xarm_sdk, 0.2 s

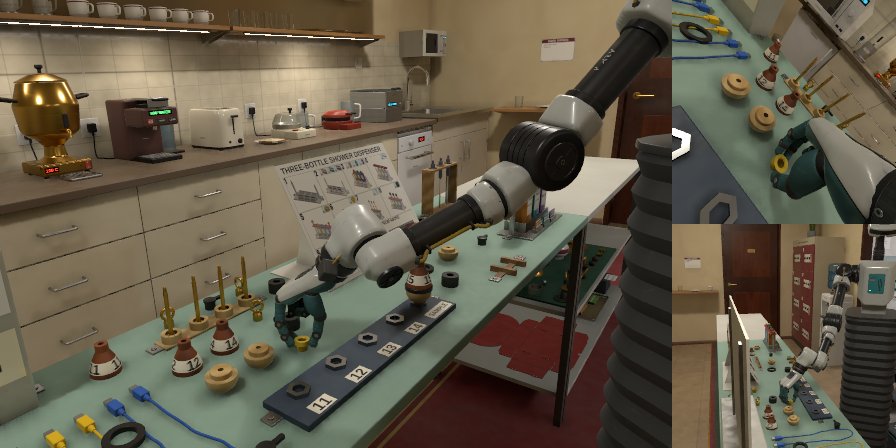R 601 -350 23, 0 0 -100, 76 -65 0, 22, tips 15 25 124, 24 62 126, 6 62 126, -10 40 66, -21 39 59. Base. Camera 813 386 459, -35 -89 -29, -93 37 -3
arm.set_servo_cartesian([600.9, -349.6, 22.5, 179.8, 0.1, 49.8])
arm.set_gripper_position(199)
arm.move_thumb(14.6, 24.8, 124.2)
arm.move_index(23.9, 62.2, 125.5)
arm.move_middle(6.3, 62.4, 125.8)
arm.move_ring(-9.8, 40.4, 66.1)
arm.move_little(-21.1, 39.2, 59.4)
base.move(0.0, 0.0, 0.0)

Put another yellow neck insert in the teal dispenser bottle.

arm.set_servo_cartesian([601.0, -349.6, 22.4, 179.8, 0.1, 49.8])
arm.set_gripper_position(48)
arm.move_thumb(15.6, 39.8, 121.2)
arm.move_index(22.9, 54.2, 123.5)
arm.move_middle(6.3, 59.4, 123.8)
arm.move_ring(-9.8, 40.4, 63.1)
arm.move_little(-21.1, 39.2, 56.4)
